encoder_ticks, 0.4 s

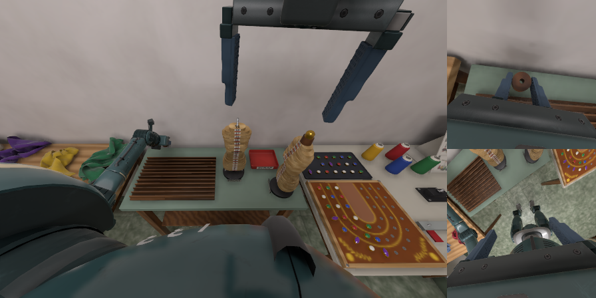R joints 134 13 -85 97 -45 98 -91, 288 15 1340, 0 0 -100, 0 -100 0, 110. L joints 20 35 -1 64 33 -48 0, 574 523 859, 62 16 -76, 24 -97 -1, 37. Torso joints 503. Base. Head 18 46. Camera 106 25 1432, 66 22 -72, 32 -95 0
3573,2196,1083,3149,1534,3163,1014,110,2279,2449,2032,2772,2422,1508,2045,37,503,0,0,2048,2258,2573

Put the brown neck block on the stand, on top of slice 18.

3573,2196,1083,3149,1534,3163,1014,110,2262,2505,2021,3003,2523,1335,2008,33,503,0,0,2048,2258,2572
